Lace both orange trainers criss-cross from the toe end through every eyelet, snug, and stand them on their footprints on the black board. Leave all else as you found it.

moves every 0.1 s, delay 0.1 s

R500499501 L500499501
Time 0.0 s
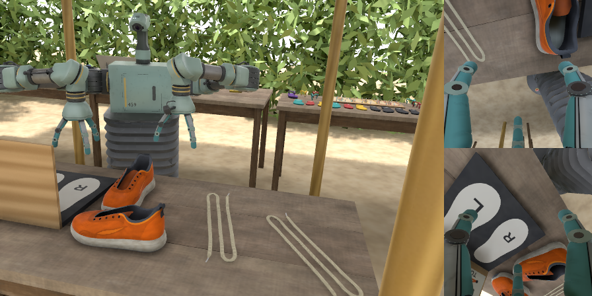C518 R381599549500600500599500511142t500418647i571541647m429541647e315549571 L467590548500600500401500489142t500582647i571459647m429459647e523542589

R500497501 L500497501
R500492501e501494499 L500492501e499494499
R500484501e501486499 L500485501e499487499
R500476501e501478499 L500476501e499479499
R500470502e502473499 L500470502e499473499
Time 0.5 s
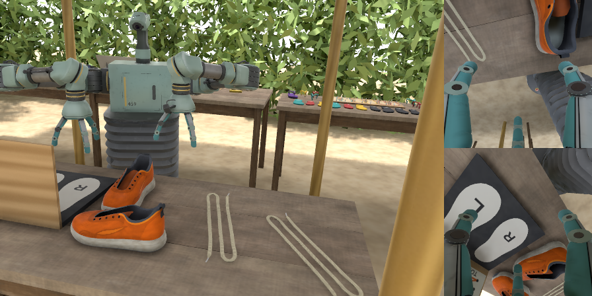C518 R381597549500600500599500511142t500418647i571541647m429541647e315547571 L467588548500600500401500489142t500582647i571459647m429459647e523541589

R500467502e502470499 L500466502e498470499
R500466501e502470499 L500466501e498469499
R500469501e502472499 L500469501e498471499
R500472501e502474499 L500472501e498474499
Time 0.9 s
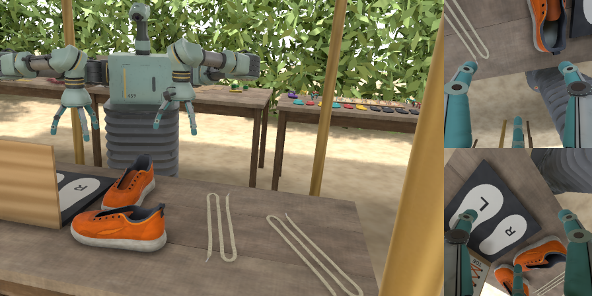C518 R381587549500600500599500511142t500418647i571541647m429541647e315537571 L467578548500600500401500489142t500582647i571459647m429459647e523531589

R500475501e502476499 L500475501e499477499
R500475501e501476499 L500475501e499477499
R500474501e501476499 L500474501e499476498
R500473501e501475499 L500473501e499474499
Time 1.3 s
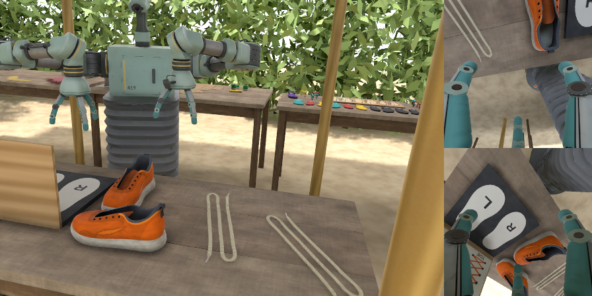C518 R381578549500600500599500511142t500418647i571541647m429541647e315529571 L467569548500600500401500489142t500582647i571459647m429459647e523522590

R500473502e501475499 L500473502e499475499
R500473502e501475499 L500473502e499475499
R500473502e501475499 L500473502e499475499
R500476501e501476499 L500476501e499477498
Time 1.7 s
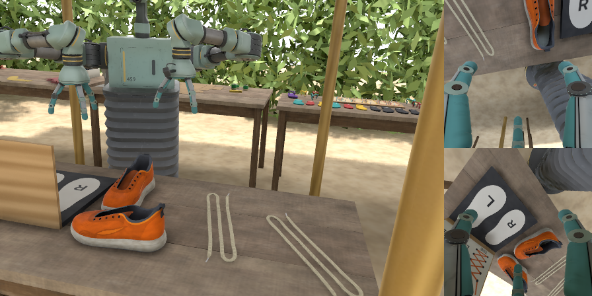C518 R381569549500600500599500511142t500418647i571541647m429541647e315520571 L467560548500600500401500489142t500582647i571459647m429459647e523513590

R500482501e501481499 L500482501e499482498
L500490501e499489498
Le499497498
hold
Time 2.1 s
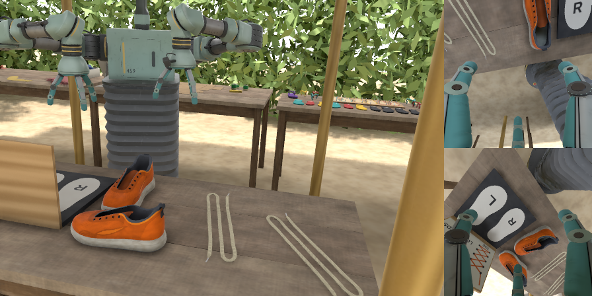C518 R381563549500600500599500511142t500418647i571541647m429541647e315513571 L467554548500600500401500489142t500582647i571459647m429459647e523506589

hold
hold
hold
B501502499
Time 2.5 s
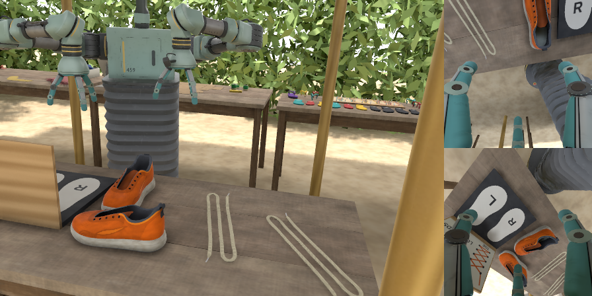C518 R381563549500600500599500511142t500418647i571541647m429541647e315513571 L467554548500600500401500489142t500582647i571459647m429459647e524506589

B504508496
B508518490
B513528485
B518537480
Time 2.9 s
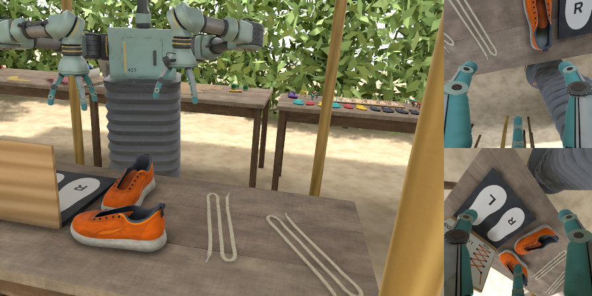C518 R382563548501600500600499509142t500418647i571541647m429541647e317512571 L468553546501600500400501491142t500582647i571459647m429459647e526506587

B523544476
B526551472
B529557469
B531561466
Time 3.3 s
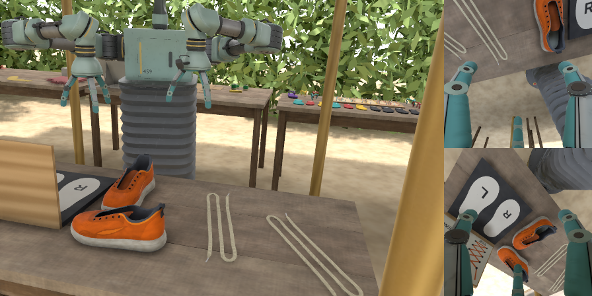C518 R395563542500600500600500502142t500418647i571541647m429541647e330512570 L481554534500600500400500498142t500582647i571459647m429459647e539506573

B532563465
B532564464
B533564465
B532563466
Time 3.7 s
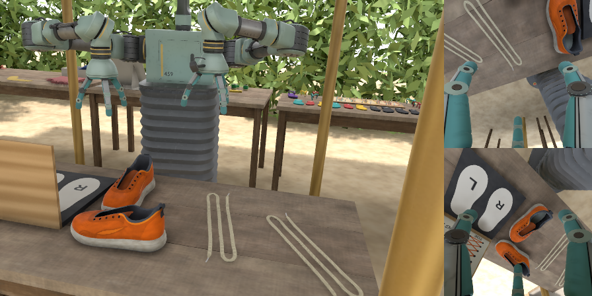C518 R410563534500600500600500492142t500418647i571541647m429541647e347512569 L494554518500600500400500508142t500582647i571459647m429459647e555506551

B530560468
B527555470
B525549473
B521541477
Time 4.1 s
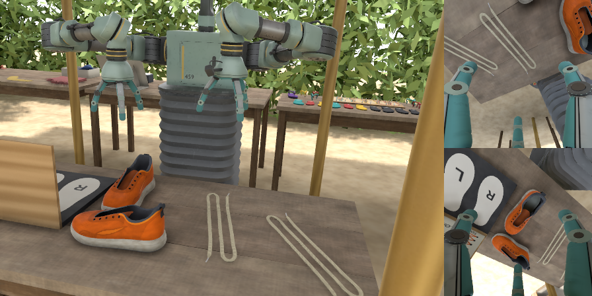C518 R423563525500600500599500483142t500418647i571541647m429541647e364512566 L506554501500600500401500517142t500582647i571459647m429459647e569506528

B516533481
B512524486
B507515492
hold
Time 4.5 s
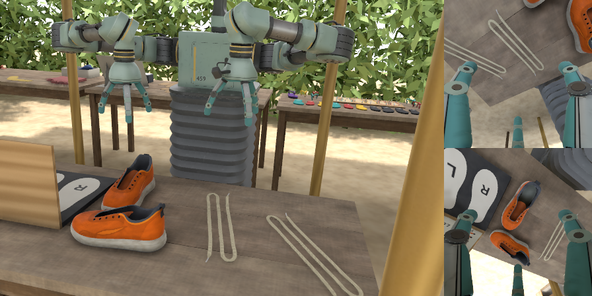C518 R429563520500600500598500478142t500418647i571541647m429541647e373512563 L511554492500600500402500522142t500582647i571459647m429459647e576506514

hold
hold
hold
hold
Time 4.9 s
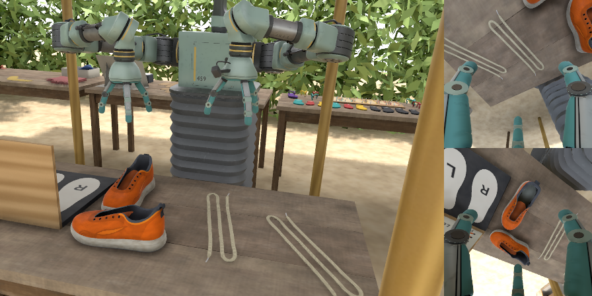C518 R429562521500600500598500478142t500418647i571541647m429541647e374512563 L511553492500600500402500522142t500582647i571459647m429459647e577506512

hold
hold
hold
hold
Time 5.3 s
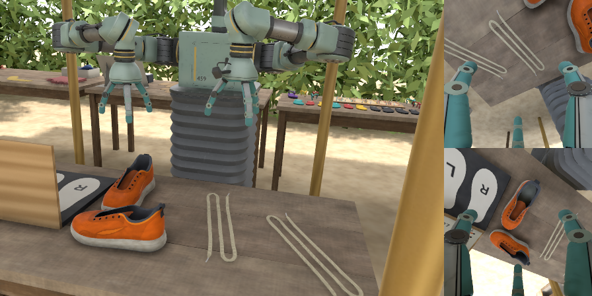C518 R430563520500600500598500478142t500418647i571541647m429541647e374512563 L511554492500600500402500522142t500582647i571459647m429459647e577506513

hold
hold
hold
hold
hold
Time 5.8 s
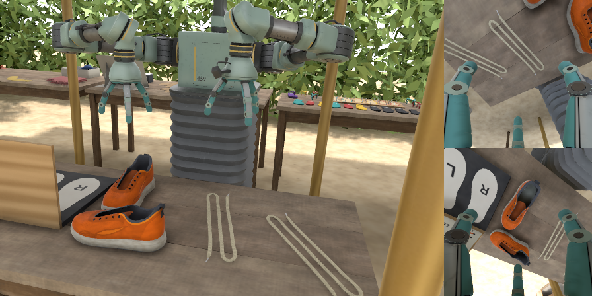C518 R429563520500600500598500478142t500418647i571541647m429541647e374512563 L511554492500600500402500522142t500582647i571459647m429459647e577506512

R502500503500499499500
R504501504501498497500
R507502506502497494500e499502501
R510503508504497491500e497502503
R514504510505496489500e496501504
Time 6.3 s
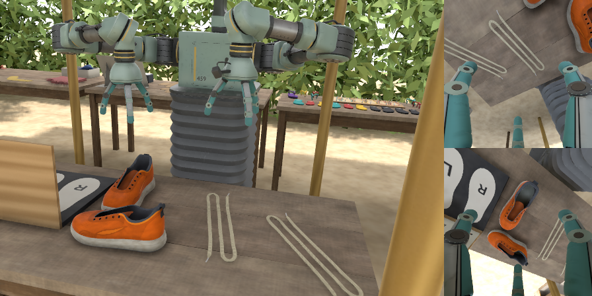C518 R431563521503600501598497480142t500418647i571541647m429541647e374513563 L511554492500600500402500522142t500582647i571459647m429459647e577506512

R518504512505496486500e495504505
R521504514505495483500e494506506
R524502515506496480500e492507508
R527499515506497477500e493506508
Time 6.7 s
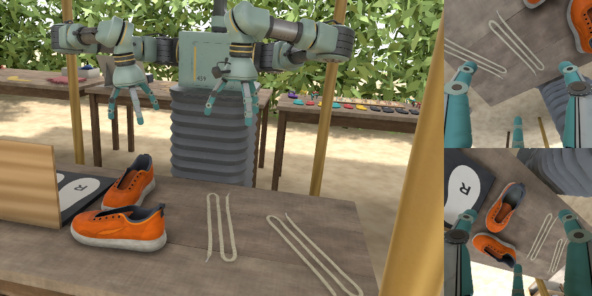C518 R436565524518598507597483484142t500418647i571541647m429541647e372514565 L511554492500600500402500522142t500582647i571459647m429459647e577506512

R530495515507499474500e492507509
R532491513507502472500e492506510
R533486511507504470500e491507511
R533481506506508469500e491506512
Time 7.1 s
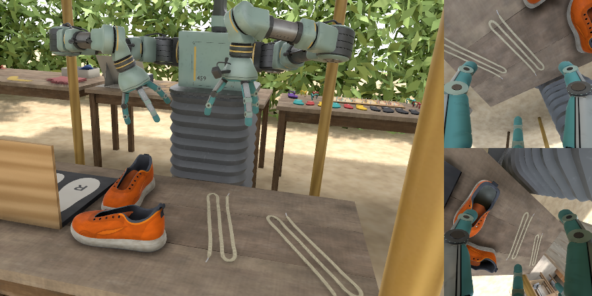C518 R447564529545588514589458484142t500418647i571541647m429541647e369516568 L511554492500600500402500522142t500582647i571459647m429459647e577506512

R531475501506511468500e491509512
R527472495506514468500e491507513
R522469489507517469500e490508514
R516469482507520470500e492508512
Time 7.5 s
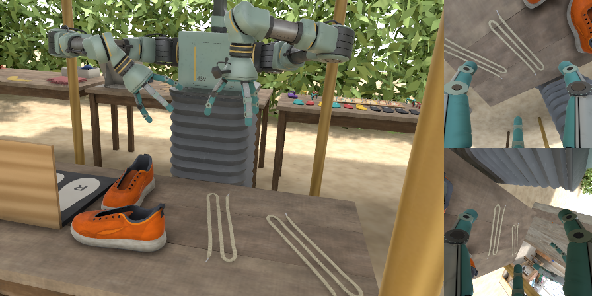C518 R458556529574566513566430472142t500418647i571541647m429541647e366518573 L511554492500600500402500522142t500582647i571459647m429459647e577506512

R510469475508523472500e492508512
R502472470509525474500e493509512
R495476466509527476500e493508513 Le497502499
R488481464509528479500e493509513
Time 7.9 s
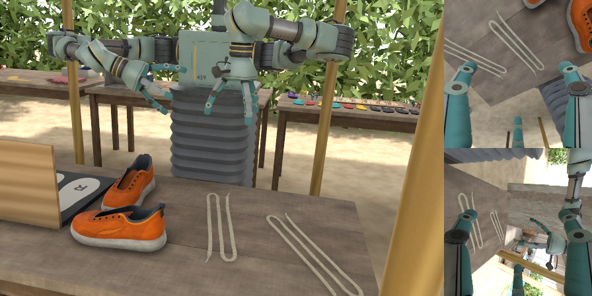C518 R463545521593537496531417453142t500418647i571541647m429541647e363519578 L511553492500600500402500522142t500582647i571459647m429459647e577505512

R483485463509527482500e494506512
R479490465510526485500e494507511
R477496467510524487500e495506509 Le498501499
R476499471510523489500e496506509
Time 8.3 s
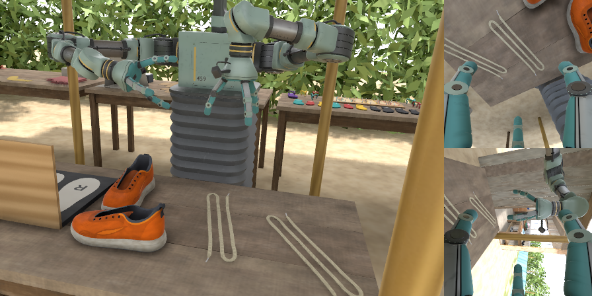C518 R457540508593517469495420440142t500418647i571541647m429541647e360521582 L511554492500600500402500522142t500582647i571459647m429459647e577506512

R476503475509520492500e497504507
R478505480508518494500e497504506
R481505484507514495500e498503504 Le497500499
R486504489505511497500
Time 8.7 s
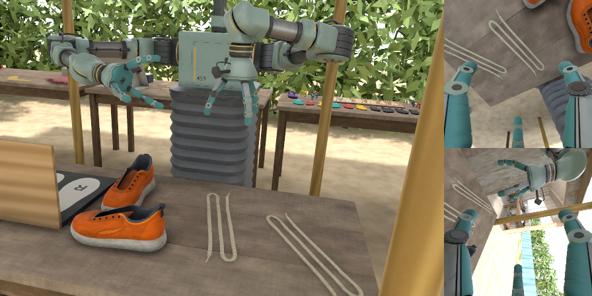C518 R448540498585512448471429436142t500418647i571541647m429541647e359523586 L511554492500600500402500522142t500582647i571459647m429459647e577506512

R491504493504507498500
R495501497502504499500
hold
hold
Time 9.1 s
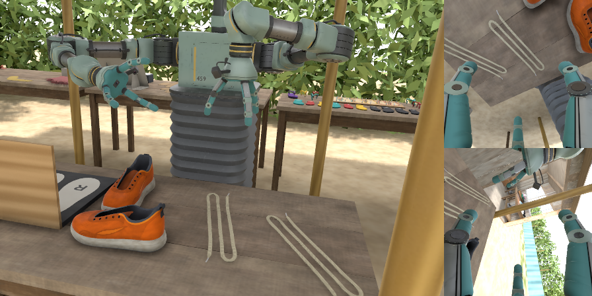C518 R444542494579512440462433436142t500418647i571541647m429541647e358523587 L511554492500600500402500522142t500582647i571459647m429459647e577506513

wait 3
R502498501
R502497502
hold
hold
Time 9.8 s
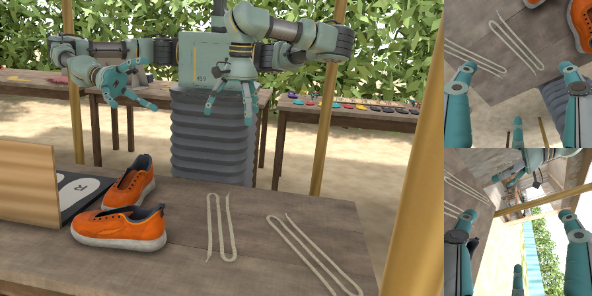C518 R444542494579512440462433436142t500418647i571541647m429541647e358523587 L511554492500600500402500522142t500582647i571459647m429459647e577506512

R502498502
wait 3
R500499500
R500498498499502501500
R500498494498504502500
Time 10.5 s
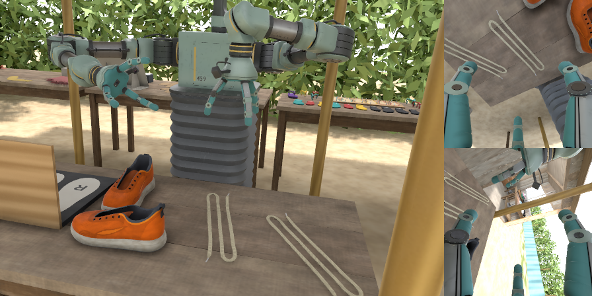C518 R444542494579512440462433436142t500418647i571541647m429541647e358523587 L511554492500600500402500522142t500582647i571459647m429459647e577506512

R500498490496506503500
R500500486495507505500
R498501483495509507500
R497504481495511509500
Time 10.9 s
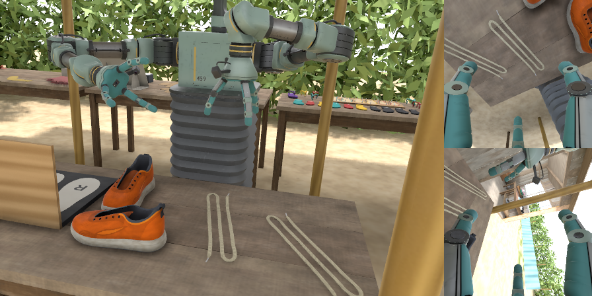C518 R443542491575512435460430441142t500418647i571541647m429541647e359524586 L511554492500600500402500522142t500582647i571459647m429459647e577506512

R496507480496512512500e506497486
R495513481497513515500e507502485
R495519482499513519500e508502484
R494527485502512523500e509503483
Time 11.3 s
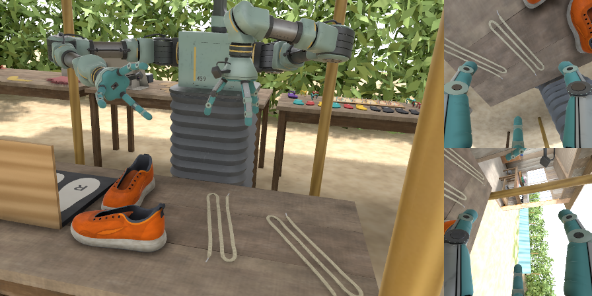C518 R441544484564517425462423450142t500418647i571541647m429541647e360523583 L511554492500600500402500522142t500582647i571459647m429459647e577506512

R495531490504509526500e509501482
R495536497507506529500e510501482
R496541505510502532500e510500482
R497544514513497534500e512502481
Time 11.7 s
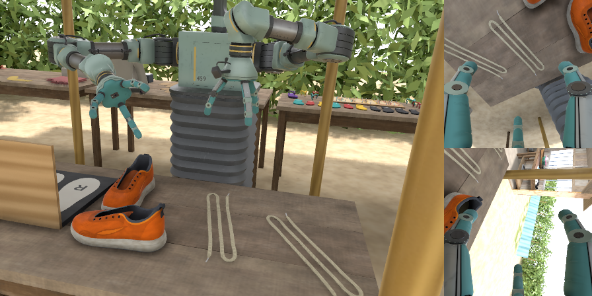C518 R439555479548536420479416450142t500418647i571541647m429541647e363524578 L511554492500600500402500522142t500582647i571459647m429459647e577506512

R499546522516492536500e512503481
R500545531518486536500e513503481
R501542538519481536500e512502482
R501538544520476534500e512502483
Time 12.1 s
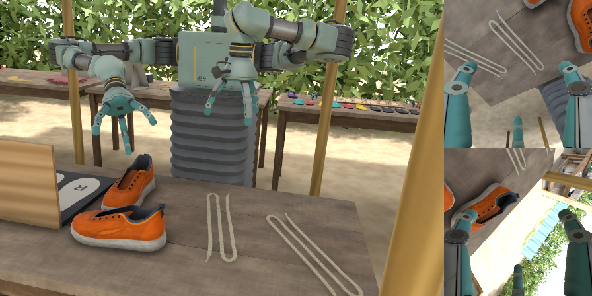C518 R437571485532565431516425436142t500418647i571541647m429541647e366525572 L511554492500600500402500522142t500582647i571459647m429459647e577506512

R501533547521473532500e512502483
R500526549521470529500e513500483
R500520549520468526500e513502484
R499515547519467522500e513502485
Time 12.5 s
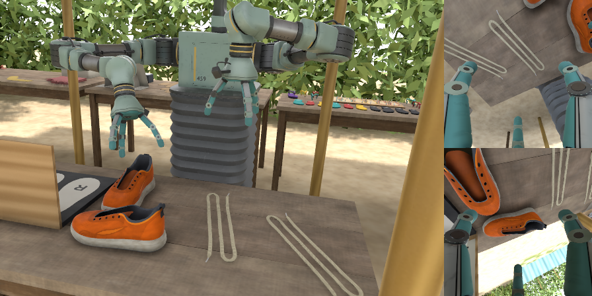C518 R437584501519589458559456433142t500418647i571541647m429541647e370526567 L511554492500600500402500522142t500582647i571459647m429459647e577506513

R499510543518467519500e512503486
R498506538517469515500e509502489
R498503533515472512500e510502489
R497501527512476509500e509502491
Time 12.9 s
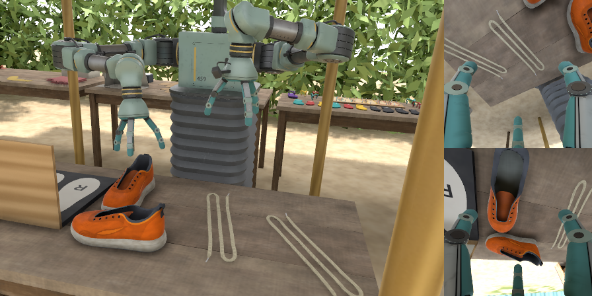C518 R437589517508598484588485456142t500418647i571541647m429541647e373526563 L511554492500600500402500522142t500582647i571459647m429459647e577506513

R498500522510481507500e506501493
R498499516507486505500e506502494
R499498510504491503500e504501496
Re502501498
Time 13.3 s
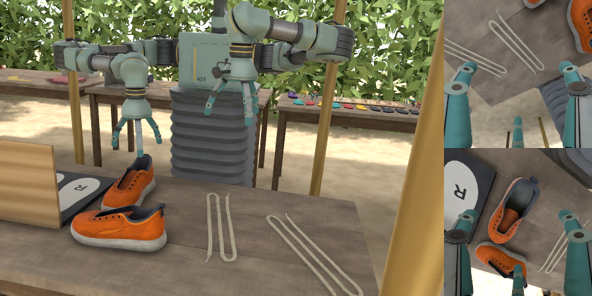C518 R436590525501600498598498478142t500418647i571541647m429541647e374526561 L511554492500600500402500522142t500582647i571459647m429459647e577506513

R500499503
hold
R500499501500500500500
hold
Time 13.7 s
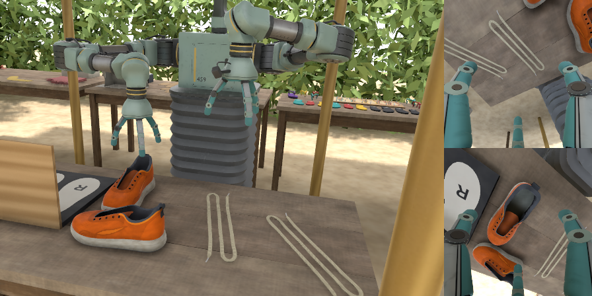C518 R436590526500600500598500482142t500418647i571541647m429541647e375526561 L511554492500600500402500522142t500582647i571459647m429459647e577506513

hold
L500500502
L497501502501500502500
L493503504503501504500e498502498
L489506505505501506500e498503498
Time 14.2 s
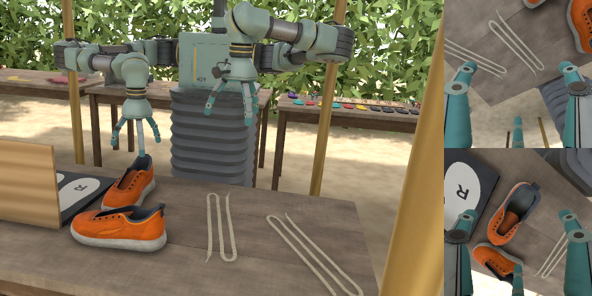C518 R436590526500600500598500482142t500418647i571541647m429541647e375526561 L511554492500600500402500522142t500582647i571459647m429459647e577506512

L484508506507502508500e497503498
L479511507509501511500e495506497
L473511509510500514500e496509497
L468511510512499517500e497512497
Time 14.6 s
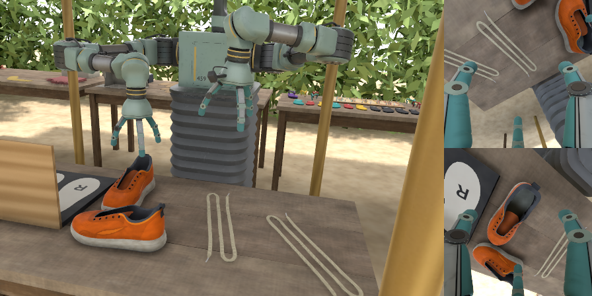C518 R436590526500600500598500482142t500418647i571541647m429541647e375526561 L506557494492599508403490523142t500582647i571459647m429459647e577507512

L464510511513497519500e495514496
L460508510515495522500e494512496
L457504507516491524500e494513496
L454501504517488525500e496515497
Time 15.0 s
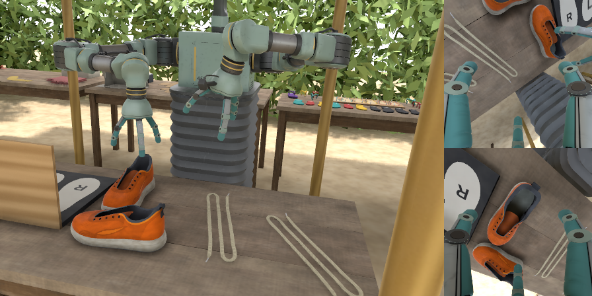C518 R436590526500600500598500482142t500418647i571541647m429541647e375526561 L493560497471593522407467517142t500582647i571459647m429459647e575511511

L453497498518484526500e496517497
L453493492518481526500e495516497
L456490483519477526500e495517497
L459489475519474525500e494516497
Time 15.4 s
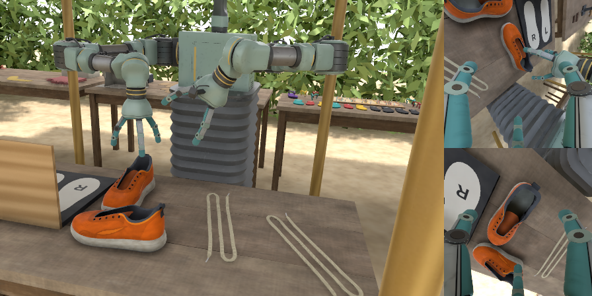C518 R436590526500600500598500482142t500418647i571541647m429541647e375526561 L477560498442575533420441493142t500582647i571459647m429459647e574515510

L465489467519471523500e496517498
L471491459519469521500e495518498
Re501502499 L478494453518468519500e495518498
L485499449517468516500e495517498
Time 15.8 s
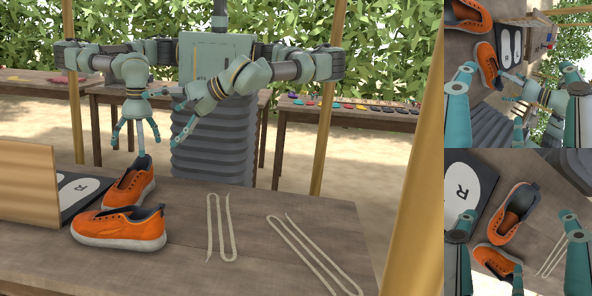C518 R436590526500600500598500482142t500418647i571541647m429541647e375526561 L463556488416549525446429456142t500582647i571459647m429459647e573520509

L493503448516468514500e495516498
L499506449515469511500e495515498
L504508452514472509500e497513500
L508511457513475507500e494512498
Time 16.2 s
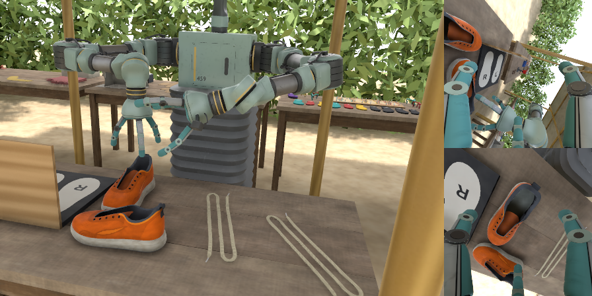C518 R436590526500600500598500482142t500418647i571541647m429541647e375526561 L458556469405531499479434428142t500582647i571459647m429459647e572525509

L509512464511478505500e495509499
L510511470508482504500e497508500
L508509479506486502500e496508499
R501499502 L507507486504490501500e498506500
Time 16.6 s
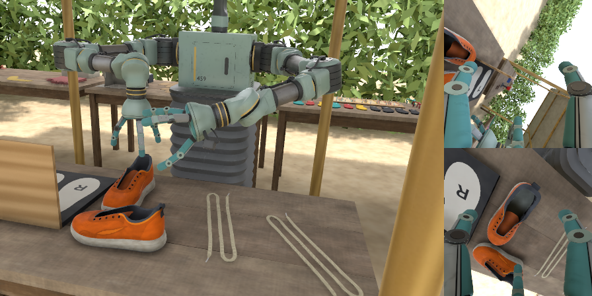C518 R436590526500600500598500482142t500418647i571541647m429541647e375526561 L460560455406526478504445417142t500582647i571459647m429459647e571528509

Le498504500
L502499498
hold
hold
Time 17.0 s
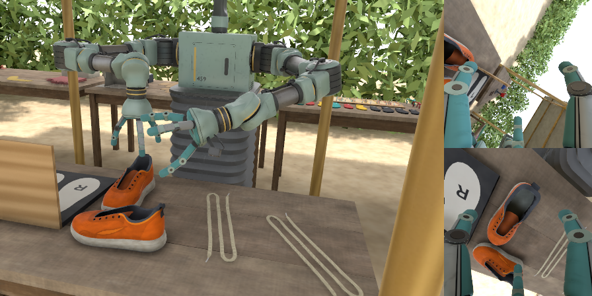C518 R436590526500600500598500482142t500418647i571541647m429541647e375526561 L462562451408527471512448415142t500582647i571459647m429459647e571529509

hold
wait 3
L501497503
L501496503
hold
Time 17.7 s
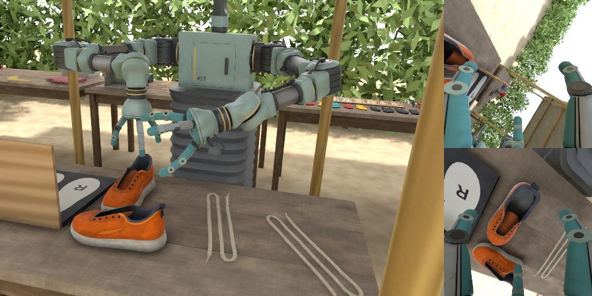C518 R436590526500600500598500482142t500418647i571541647m429541647e375526561 L462562451408527471512448416142t500582647i571459647m429459647e571529509

hold
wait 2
L499498501500500501500
L497495500500499502500
L493492499500498504500
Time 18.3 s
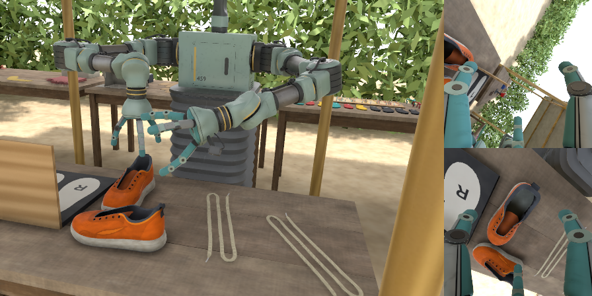C518 R436590526500600500598500482142t500418647i571541647m429541647e375526561 L462562451408526471512448415142t500582647i571459647m429459647e572528509

L489487497500496505500
L484483495501494507500
L481480493502492509500
L479478492503491510500
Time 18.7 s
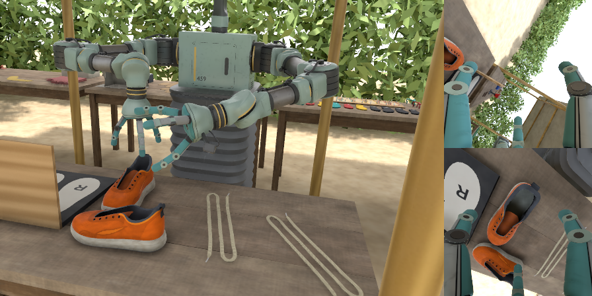C518 R436590526500600500598500482142t500418647i571541647m429541647e375526561 L458558449408521466519450416142t500582647i571459647m429459647e570530509

L478477491504489511500
L478478490506488511500
L478481490509487511500e475518498
L478485491512487510500e473521499
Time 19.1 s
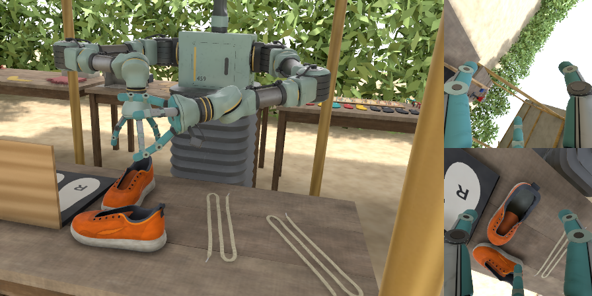C518 R436590526500600500598500482142t500418647i571541647m429541647e375526561 L450550445411512456536458417142t500582647i571459647m429459647e564534508

L478491494516487509500e471526500
L477497498519488507500e469526501
L480505502521490504500e470524502
L483514505521492499500e471521503
